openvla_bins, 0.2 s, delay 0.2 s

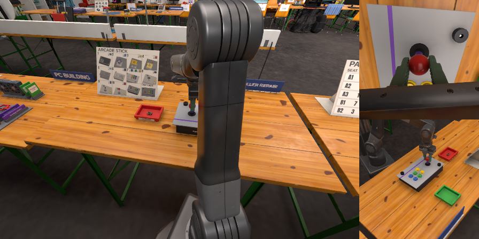R 64 -66 762, 0 75 67, 3 -67 75, 33. Base. Camera 569, 0 -74 -67

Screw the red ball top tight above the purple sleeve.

128 128 128 129 189 183 53 128 128 128
